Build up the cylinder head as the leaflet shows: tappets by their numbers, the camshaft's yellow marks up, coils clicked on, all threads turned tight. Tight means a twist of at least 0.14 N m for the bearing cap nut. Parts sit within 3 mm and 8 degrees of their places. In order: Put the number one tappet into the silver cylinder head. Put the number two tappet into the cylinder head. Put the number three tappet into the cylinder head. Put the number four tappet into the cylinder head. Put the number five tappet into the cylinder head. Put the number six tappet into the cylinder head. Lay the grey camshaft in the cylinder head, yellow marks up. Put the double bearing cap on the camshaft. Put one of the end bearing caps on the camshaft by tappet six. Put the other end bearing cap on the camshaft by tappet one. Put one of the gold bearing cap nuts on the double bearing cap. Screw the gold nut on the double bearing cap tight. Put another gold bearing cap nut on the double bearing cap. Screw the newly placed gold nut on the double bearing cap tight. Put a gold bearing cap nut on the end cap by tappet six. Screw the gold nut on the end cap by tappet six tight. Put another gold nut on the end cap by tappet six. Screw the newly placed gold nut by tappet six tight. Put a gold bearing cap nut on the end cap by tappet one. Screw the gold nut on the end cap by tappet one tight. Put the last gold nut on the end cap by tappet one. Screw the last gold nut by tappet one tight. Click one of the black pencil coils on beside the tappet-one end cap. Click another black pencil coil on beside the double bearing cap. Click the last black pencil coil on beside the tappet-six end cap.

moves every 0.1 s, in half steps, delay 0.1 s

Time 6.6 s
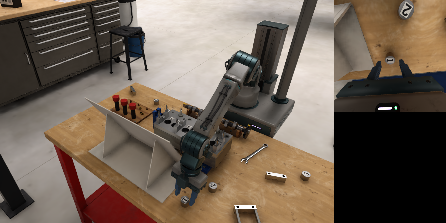C536 R514688379490599488576500435051e568598453

hold
R500504500
R500500500500502500460
R500500500500502500460
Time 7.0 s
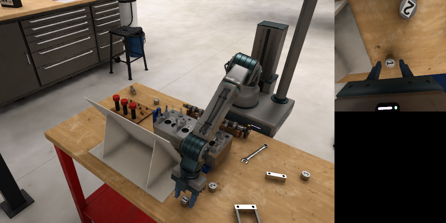C536 R514691379490599488576500435051e567599452

R500500500500500500461
hold
hold
hold
R500474500
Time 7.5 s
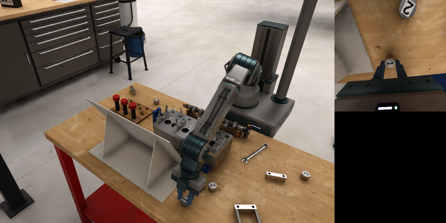C536 R514691379490599489576500435030e567600452

R500446500
R501418502
R500402503500502500500
R504394510502508499500
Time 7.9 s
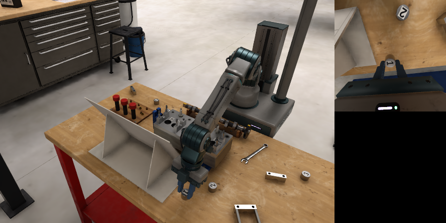C536 R514678379490599488576500435030e568595454

R511396522502518499500
R521402540500532500500
R530414556500546500500e555432539
R539434575500562500500
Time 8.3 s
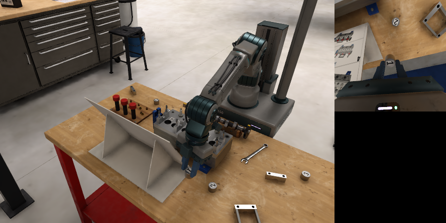C536 R517656386488599490563500422030e573584460

R547452584500572500500
R549468593500574500500
R550478594502576499500
R550486594502578499500
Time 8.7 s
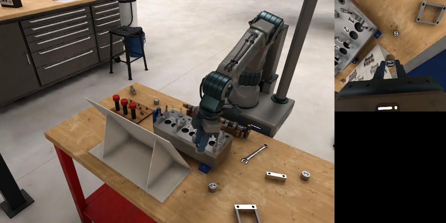C536 R528647404485599497515499401030e587569471

R552492593503578500500
R552508593501576502500
R548528588501570502500
R538552568502554499500
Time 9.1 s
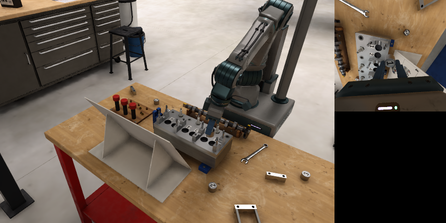C536 R539647424486599506459500409030e598560484

R524568543502536499500
R513566521500518500500
R505550509500508500500
R501526504
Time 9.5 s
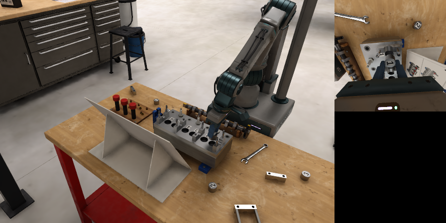C536 R544660432488599509439500421030e601559485

hold
hold
hold
hold
hold
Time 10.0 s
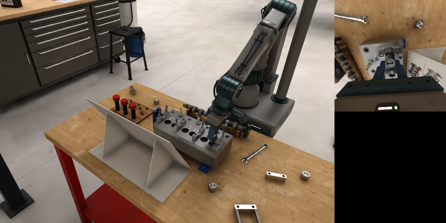C536 R544662432488599510438500421030e601560484

hold
R500508500
R502518499
R502520499
R500518500
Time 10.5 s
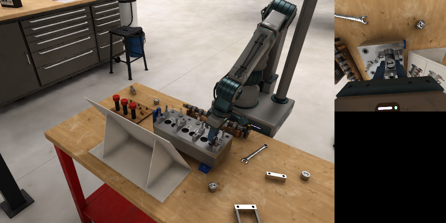C536 R544665432489599510438501421030e601561482

R501516502
R500518500
R500520500
R500518500
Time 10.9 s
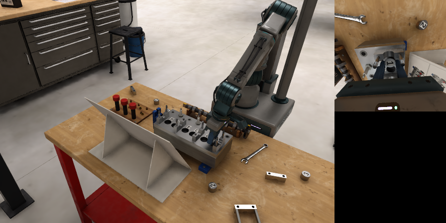C536 R544668432488599510438500421030e601562480

R500510500
hold
hold
R500500500500498500513
hold
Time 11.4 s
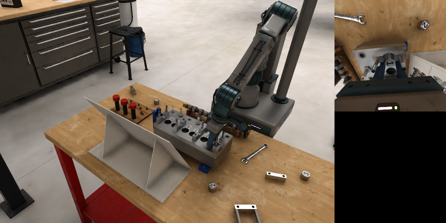C536 R544671432489599510438501421030e601563479

hold
hold
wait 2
R500470497499502498500
R498438491499506498500
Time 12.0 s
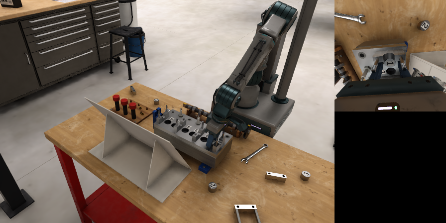C536 R544671432488599509439500421043e601562479

R497416476496512498500
R497412457496520498500
R497426439495528497500
R498448428493534495508e500526457
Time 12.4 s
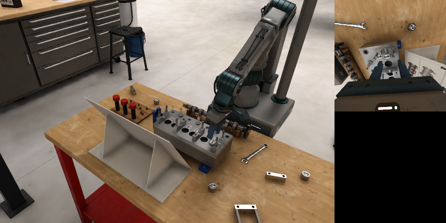C536 R544654427490599508432499427043e601560484

R495470422492536494500
R495486419492536494500
R494506420492536494500
R495528422493534495500
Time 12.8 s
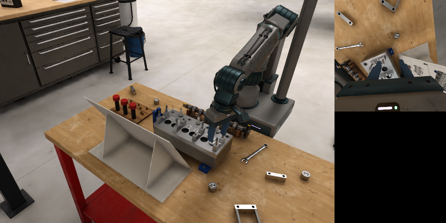C536 R543646411496600504415499447051e600566474

R496558435493530495500
R498586452495522497500
R498600473496514498500
R498602489
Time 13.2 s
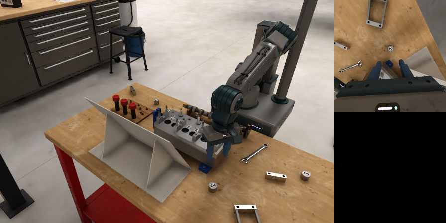C536 R542658396501600501406501467051e597577461

R499590498
R498572501
R501550502
R501532502
